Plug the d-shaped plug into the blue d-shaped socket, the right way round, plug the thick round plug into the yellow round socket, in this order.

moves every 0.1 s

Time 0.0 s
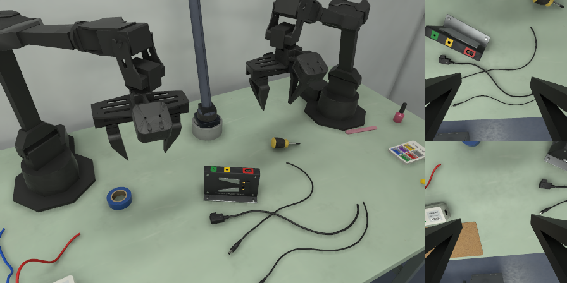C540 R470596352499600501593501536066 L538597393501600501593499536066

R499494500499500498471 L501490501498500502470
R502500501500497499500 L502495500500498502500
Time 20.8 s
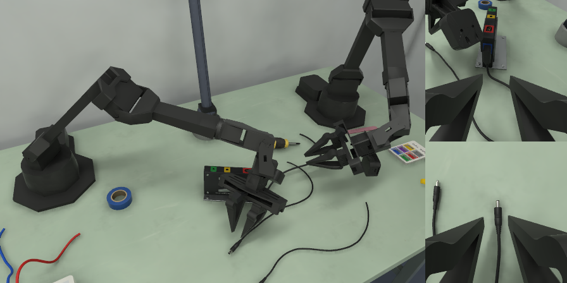C540 R514651347476589462425508565023 L559630386413549505503496600026

hold
R502499498500501497500
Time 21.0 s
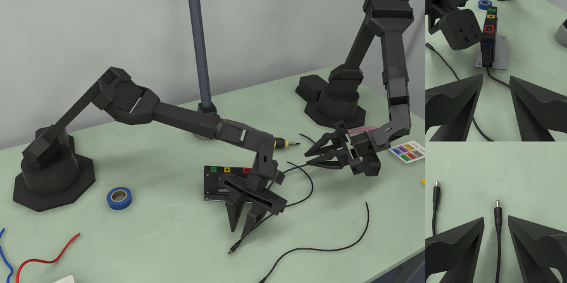C540 R514651347476589462425508566023 L559630386413549505503496600026

R501505499500502496500
R500513498501502496500
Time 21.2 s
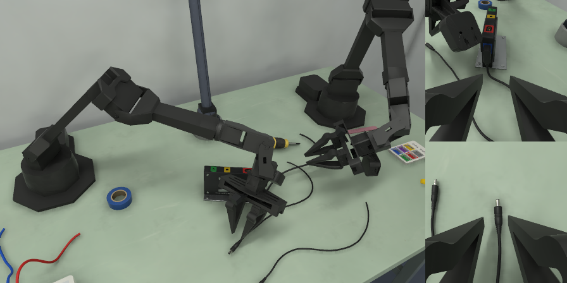C540 R514653347477590463426508566023 L559630386413549505503496600026

R498517496
R498516494
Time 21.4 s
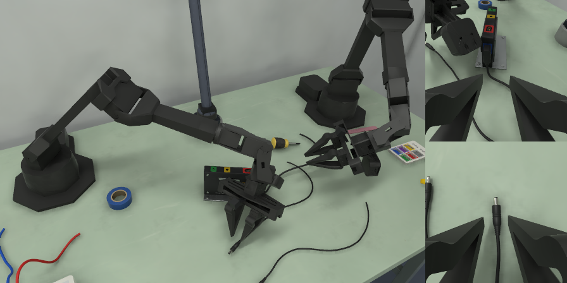C540 R514656347478590463426509567023 L559630386413549505503496600026

R497515493
R498511494
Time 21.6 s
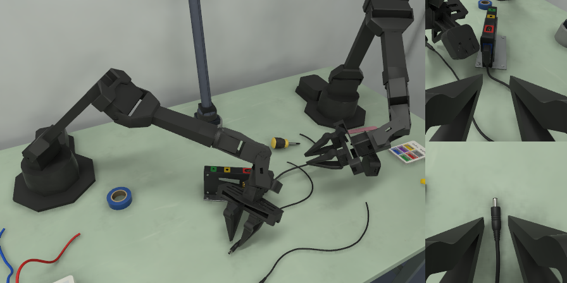C540 R514659346478590464426509567023 L559630386413549505503496600026

R498507495500501498491
R499504496
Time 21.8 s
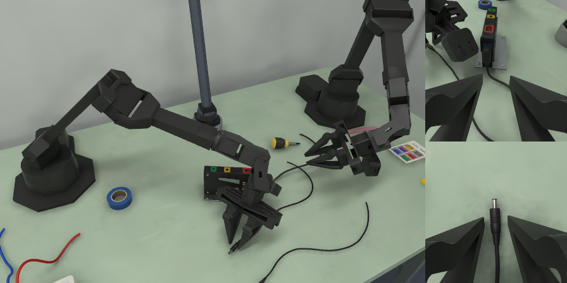C540 R513660346478591464426509567018 L559630386413549505503496600026

R499503497
R500501498499500499500
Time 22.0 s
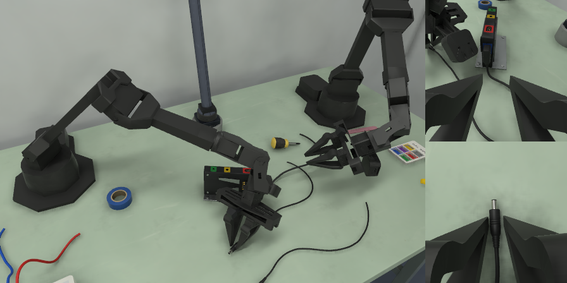C540 R513661345478591464426509567014 L559630386413549505503496600026

R500500498499500499486
hold
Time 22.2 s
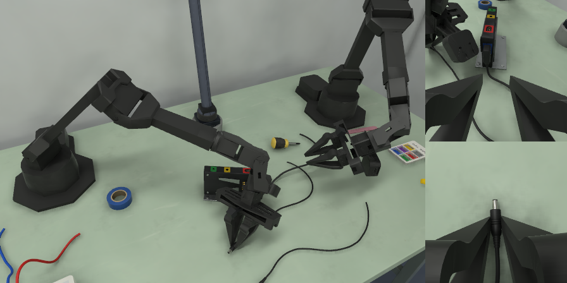C540 R513661346478590463426509567009 L559629386413549505503496600026

R500500497
hold
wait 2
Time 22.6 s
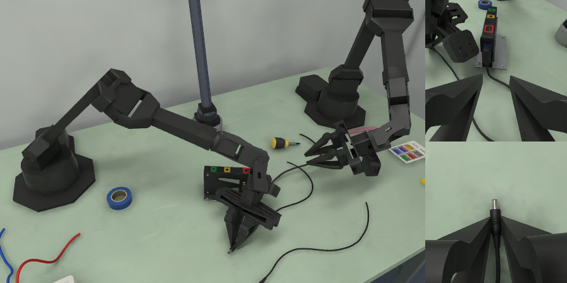C540 R513661346478590463426509566009 L559629386413549505503496600026

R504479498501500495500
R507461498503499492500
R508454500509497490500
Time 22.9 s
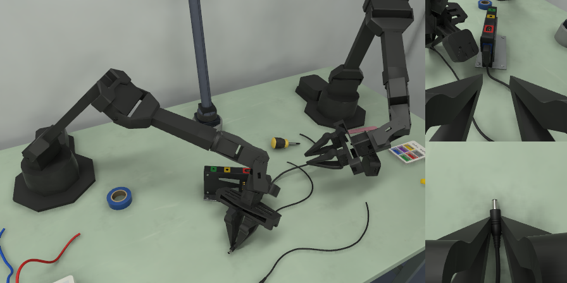C540 R513661346478591464426508566009 L559629386413549505503496600026

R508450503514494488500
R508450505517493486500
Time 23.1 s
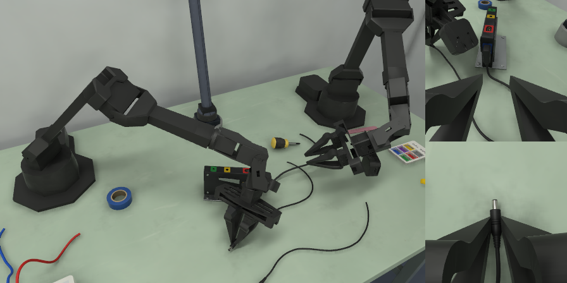C540 R513657346481594470424505565009 L559629386413549505503496600026

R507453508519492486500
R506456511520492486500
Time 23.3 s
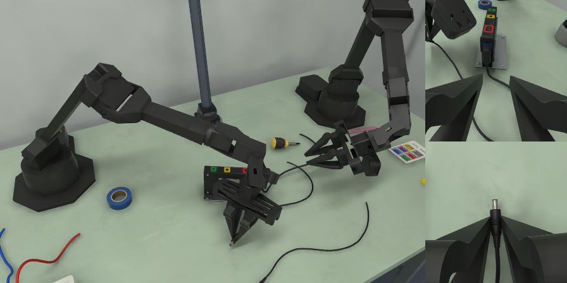C540 R514654348487597480422502562010 L559629386413549505503496600026

R505458514520492486500
R504459516520492487500
